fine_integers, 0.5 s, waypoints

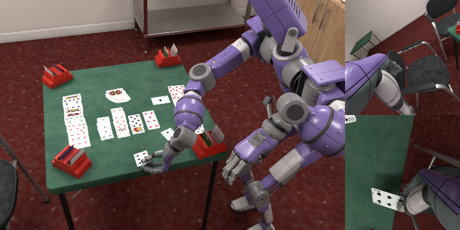R 648 44 52, 87 -36 -33, -24 27 -93, 0, tips 15 41 124, 21 51 125, 4 53 125, -12 47 122. L 439 389 362, 0 0 -100, -98 -21 0, 96, tips 15 12 123, 21 -106 124, 4 -106 125, -13 -107 122. Camera 835 935 1131, -23 -70 -67, -96 28 3
64773,4367,5187,-10268,18307,-11745,0,1494,4075,12390,2095,5122,12544,372,5272,12480,-1243,4715,12192,43917,38866,36201,24396,-19787,-18,9600,1509,1200,12309,2106,-10571,12422,400,-10625,12528,-1251,-10686,12156

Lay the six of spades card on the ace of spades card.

56920,-13595,6755,-7569,19701,-11919,43,1603,5088,12016,2041,4528,12301,404,4973,12330,-1243,4709,12193,43929,38879,36191,24396,-19788,-20,9600,1509,1200,12308,2106,-10571,12422,400,-10625,12528,-1251,-10686,12156
